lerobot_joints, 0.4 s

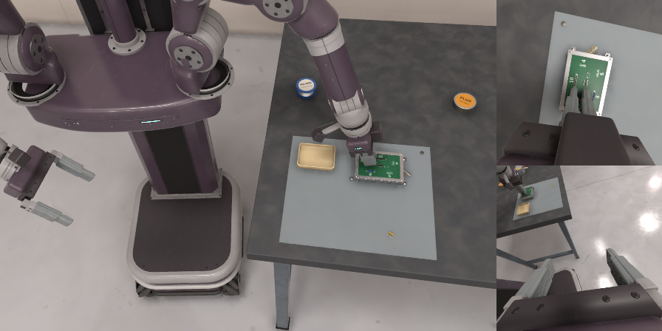R joints 9 5 37 127 85 49 14, 329 -61 184, 17 73 -66, 97 -23 0, 94. L joints 74 6 76 77 109 -3 -102, 155 561 33, 5 34 -94, 99 -15 -1, 9. Torso joints 718. Camera 809 336 999, -55 -6 -83, 0 100 -6
{"right_j1.pos": 8.9, "right_j2.pos": 5.2, "right_j3.pos": 37.3, "right_j4.pos": 126.6, "right_j5.pos": 84.9, "right_j6.pos": 48.6, "right_j7.pos": 14.4, "right_grip.pos": 100, "left_j1.pos": 74.1, "left_j2.pos": 6.0, "left_j3.pos": 76.5, "left_j4.pos": 76.7, "left_j5.pos": 108.7, "left_j6.pos": -3.0, "left_j7.pos": -102.1, "left_grip.pos": 10, "t1.pos": 718.0}

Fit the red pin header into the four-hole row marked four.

{"right_j1.pos": 8.8, "right_j2.pos": 5.2, "right_j3.pos": 37.3, "right_j4.pos": 126.6, "right_j5.pos": 85.0, "right_j6.pos": 48.6, "right_j7.pos": 14.4, "right_grip.pos": 100, "left_j1.pos": 74.4, "left_j2.pos": 11.6, "left_j3.pos": 63.3, "left_j4.pos": 84.2, "left_j5.pos": 109.4, "left_j6.pos": -2.9, "left_j7.pos": -103.1, "left_grip.pos": 5, "t1.pos": 718.0}
